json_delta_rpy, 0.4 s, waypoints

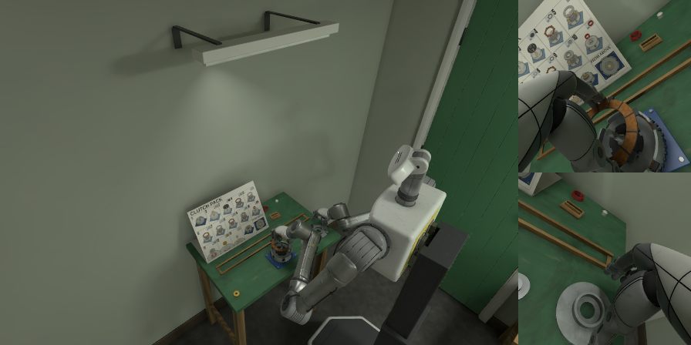R 471 -179 54, 2 0 -100, 95 -30 1, 104, tips 9 -10 133, 24 112 135, 6 112 135, -11 113 131. L 514 103 109, 4 5 -100, -100 7 -4, 99, tips 9 6 134, 25 -109 136, 7 -109 136, -11 -47 60. Camera -149 935 1377, 56 -56 -61, -71 -70 -1

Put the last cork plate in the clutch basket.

{"right": {"position": {"x": 0.5, "y": 0.7, "z": -0.1}, "thumb": {"thumb_x": 0.4, "thumb_y": -0.1, "thumb_z": 0.0}, "index": {"index_x": -0.1, "index_y": -0.4, "index_z": -0.2}, "middle": {"middle_x": 0.0, "middle_y": -0.3, "middle_z": -0.1}, "ring": {"ring_x": 0.0, "ring_y": 0.1, "ring_z": 0.0}}, "left": {"position": {"x": -3.1, "y": -1.9, "z": -33.1}, "rotation": {"roll": 0.1, "pitch": 0.3, "yaw": -0.1}, "grip": 0.81, "thumb": {"thumb_x": -2.0, "thumb_y": -7.8, "thumb_z": 2.0}, "index": {"index_x": 0.3, "index_y": 3.2, "index_z": 0.7}, "middle": {"middle_x": 0.1, "middle_y": 5.4, "middle_z": 0.4}, "ring": {"ring_x": 0.0, "ring_y": 0.7, "ring_z": 0.3}}}
